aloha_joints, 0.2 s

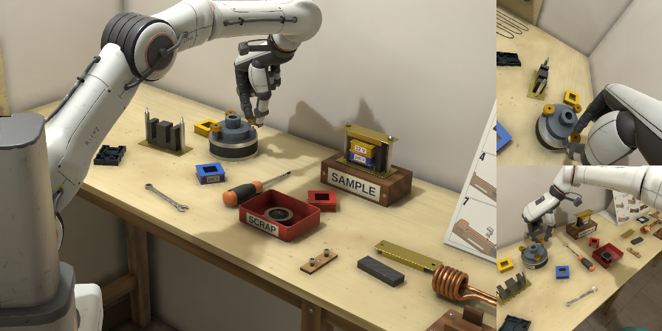R joints 47 43 57 14 83 -104, 645 -423 98, 1 0 -100, 92 40 1, 10, tips 22 44 176, 22 86 178, 10 64 89, -15 61 79, -31 60 72. Torso joints 371. Base. Camera -1066 -263 799, 90 -8 -43, -8 -100 1
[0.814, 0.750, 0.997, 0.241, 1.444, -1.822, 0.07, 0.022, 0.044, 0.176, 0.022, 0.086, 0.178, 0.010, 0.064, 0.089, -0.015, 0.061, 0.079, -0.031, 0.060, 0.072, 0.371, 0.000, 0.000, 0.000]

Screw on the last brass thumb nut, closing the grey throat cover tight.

[0.813, 0.748, 1.009, 0.247, 1.435, -1.824, 0.00, 0.023, 0.054, 0.174, 0.023, 0.076, 0.175, 0.010, 0.064, 0.089, -0.015, 0.062, 0.079, -0.031, 0.060, 0.072, 0.371, 0.000, 0.000, 0.000]
